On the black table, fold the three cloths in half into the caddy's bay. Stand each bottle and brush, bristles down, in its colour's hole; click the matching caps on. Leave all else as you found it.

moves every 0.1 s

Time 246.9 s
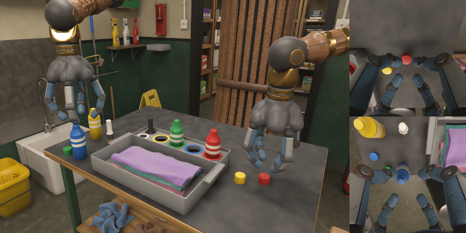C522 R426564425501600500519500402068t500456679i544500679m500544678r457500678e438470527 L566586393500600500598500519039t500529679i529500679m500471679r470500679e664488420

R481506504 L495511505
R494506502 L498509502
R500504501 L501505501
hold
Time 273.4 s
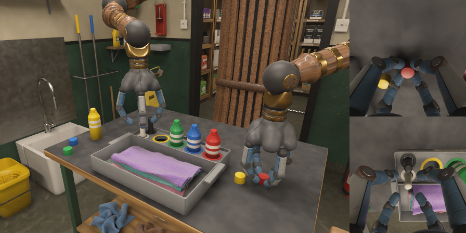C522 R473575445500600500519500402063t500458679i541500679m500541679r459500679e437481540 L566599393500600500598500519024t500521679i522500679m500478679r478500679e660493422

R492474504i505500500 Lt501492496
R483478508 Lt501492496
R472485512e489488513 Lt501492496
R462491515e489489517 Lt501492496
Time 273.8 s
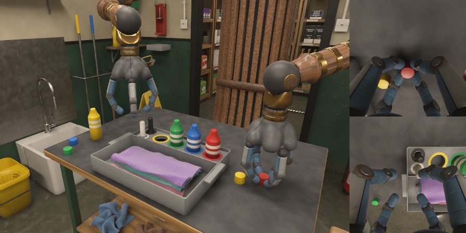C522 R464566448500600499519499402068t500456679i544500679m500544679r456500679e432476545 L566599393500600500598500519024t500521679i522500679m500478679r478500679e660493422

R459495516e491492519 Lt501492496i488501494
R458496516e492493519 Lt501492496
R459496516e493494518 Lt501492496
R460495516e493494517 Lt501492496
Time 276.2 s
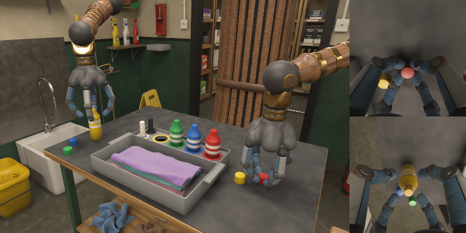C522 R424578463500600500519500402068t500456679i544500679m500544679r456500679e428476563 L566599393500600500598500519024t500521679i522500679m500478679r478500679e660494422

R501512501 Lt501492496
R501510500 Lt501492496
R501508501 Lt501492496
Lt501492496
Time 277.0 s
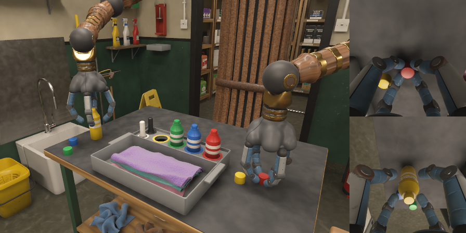C522 R424582463500600500519500402068t500456679i544500679m500544679r456500679e429478562 L566599393500600500598500519024t500521679i522500679m500478679r477500679e660494422

Lt501492496i489500494
R502499501 Lt501492496
R502499500 Lt501492496
Lt501492496
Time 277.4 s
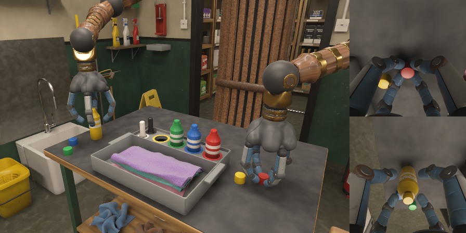C522 R425582462500600500519500402068t500456679i544500679m500544679r456500679e429478562 L566599393500600500598500519024t500521679i522500679m500478679r477500679e660494422

Lt501492496
Lt501492496
Lt501492496
Rt500506500i495500500m500495500r505500500 Lt501492496
Lt501492496
Rt500506500i495500500r505500500 Lt501492496
Rt500506500i494500500m500495500r505500500 Lt501492496
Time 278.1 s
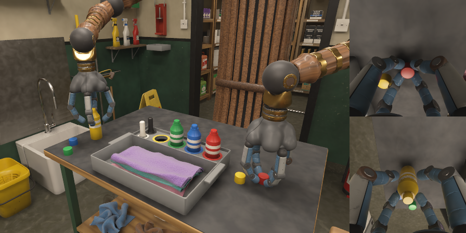C522 R425582462500600500519500402058t500462679i539500679m500540679r461500679e429478562 L566599393500600500598500519024t500521679i522500679m500478679r477500679e660494422

Rt500506500i495500500m500495500r505500500 Lt501492496
Rt500506500i494500500m500495500r505500500 Lt501492496
Rt500506500i494500500m500495500r506500500 Lt501492496
Rt500506500i494500500m500495500r506500500 Lt501492496i489501495
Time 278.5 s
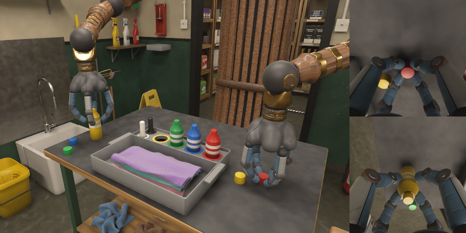C522 R425582462500600500519500402045t500469679i533500679m500534679r466500679e429478562 L566599393500600500598500519024t500521679i522500679m500478679r477500679e660494422

Rt500500499i494500500m500495500r506500500 Lt501492496
Ri499500500m500495500r506500500 Lt501492496
Ri500500499m500500499r503500500 Lt501492496i488500494
Rt500506499i494500497m500496498r505500497 Lt501492496
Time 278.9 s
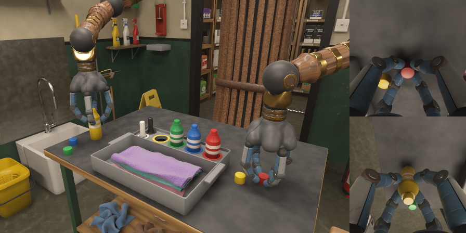C522 R425582462500600500519500402042t500469678i532500680m500531679r471500680e429478562 L566599393500600500598500519024t500521679i522500679m500478679r478500679e660494422

Rt500509498i488500495m500492496r509500495 Lt501492496
Rt500510497i485500494m500488495r511500494 Lt501492496
Rt500507497i488500495m500490496r509500496
Rt500505498i490500496m500492497r508500497
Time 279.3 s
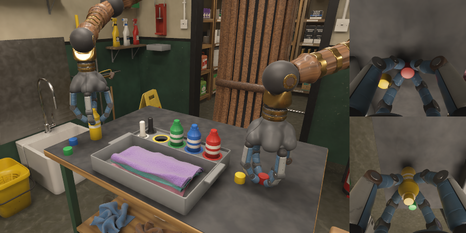C522 R425582462500600500519500402038t500473679i530500679m500530678r472500679e429478562 L566599393500600500598500519024t500521679i522500679m500478679r478500679e660494422

hold
hold
R501493501
R501486501
R500479501
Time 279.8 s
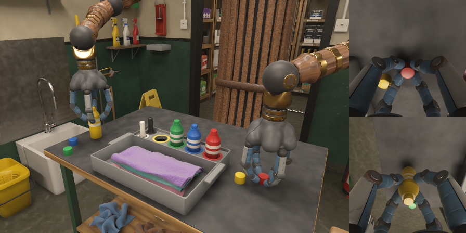C522 R425579462500600500519500402039t500472679i530500679m500531679r472500679e428477563 L566599393500600500598500519024t500521679i522500679m500478679r478500679e660494422

R501473501e495486499
R501470501t500506497m500491496r509500496e494484499
R501471500t500507497i488499495m500490496r510500495e495486498
R507474496t500508496i487499494m500489495r511500494
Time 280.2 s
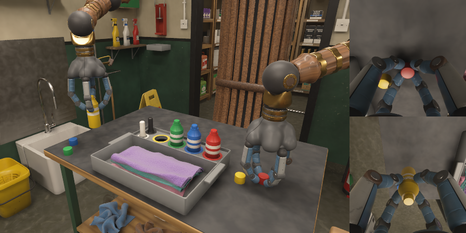C522 R425568462500600499519499402038t500472679i530500679m500530678r472500679e426471564 L566599393500600500598500519024t500521679i522500679m500478679r478500679e660493422

R513476491r511500495
R525485483
R534494476e506501470
R539499473e508502466
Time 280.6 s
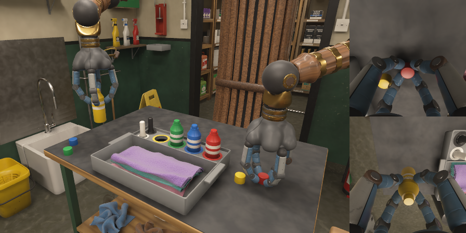C522 R435561455500600500519500402038t500473678i530500679m500530678r472500679e426469558 L566598393500600500598500519024t500521679i522500679m500478679r478500679e660493422

R538499473e509503466
R538499474e511505466
R538498474e512503466
R538498474
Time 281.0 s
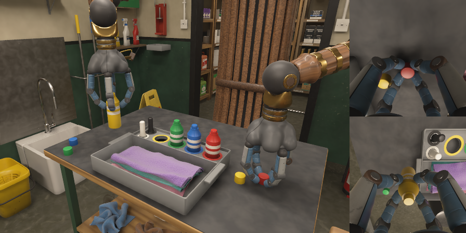C522 R451561443500600500519500402038t500473678i530500679m500530678r472500679e430470544 L566599393500600500598500519024t500521679i522500679m500478679r478500679e660493422

R538499474
R538499474
R537498474i487500494r510501495e518502465
R538498476e518500466
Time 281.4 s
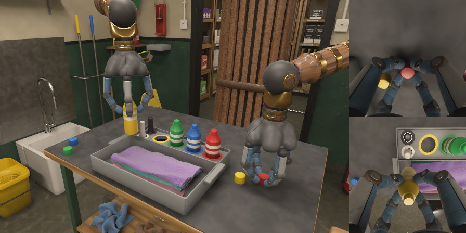C522 R468561431500600500519500402038t500473678i530500679m500530678r472500679e437472530 L566599393500600500598500519024t500521679i522500679m500478679r478500679e660493422

R538499481e518502470
R533500498e510504486
R527500516
R523500527
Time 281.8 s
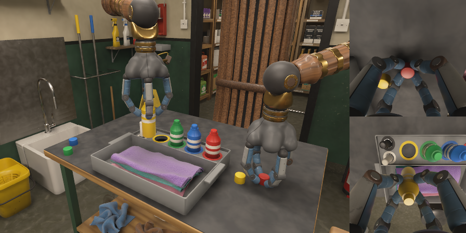C522 R483562429500600500519500402038t500473678i530501679m500530678r472500678e441473524 L566599393500600500598500519024t500521679i522500679m500478679r478500679e660493422

R520501529
R515506525
R511510518e500506505
R506513509
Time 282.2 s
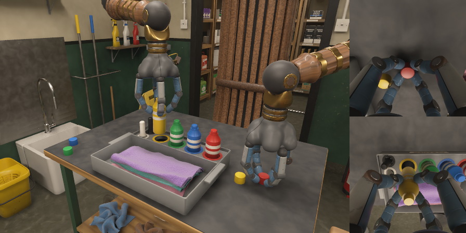C522 R490564439500600499519499402038t500473678i530501679m500530678r472500678e439476530 L566599393500600500598500519024t500521679i522500679m500478679r478500679e660493422

R502513504
R500511502
R500507501
R500503501t499508496m501489495r509501496
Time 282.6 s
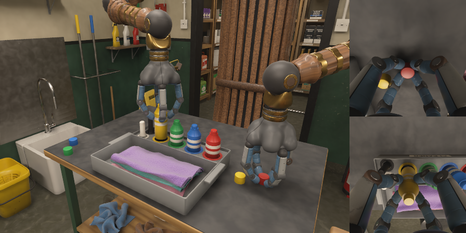C522 R490570440500600500519500402038t500473678i530501679m500530678r472500678e441479530 L566599393500600500598500519024t500521679i522500679m500478679r478500679e660493422

R500500502
hold
hold
hold
Lt501492496i488501494m500512494r509499495
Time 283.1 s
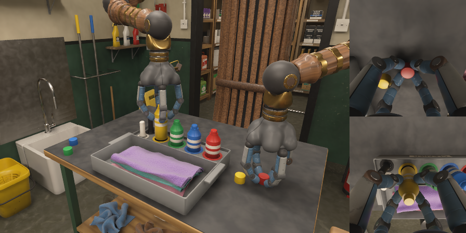C522 R490570440500600500519500402038t500473678i530501679m500531678r472501678e441479530 L566599393500600500598500519024t500521679i522500679m500478679r478500679e660493422

hold
R499499502
hold
hold
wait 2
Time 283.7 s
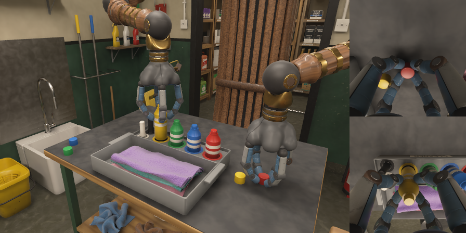C522 R490570440500600500519500402038t500473678i530501679m500531678r472501678e440479530 L566599393500600500598500519024t500521679i522500679m500478679r477499678e660493422

R500501502
R500502502
R500503502
R500504501
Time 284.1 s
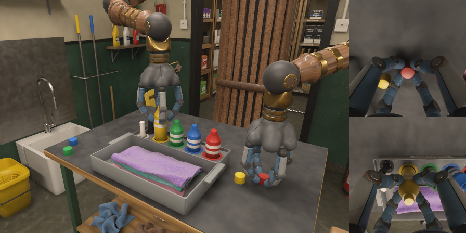C522 R490572440500600500519500402038t500473678i530501679m500531678r472501678e441480531 L566599393500600500598500519024t500521679i522500679m500478679r477499678e660493422

R500505501
R500507502
R500508502
R500509501t499508496i487501494m500489495
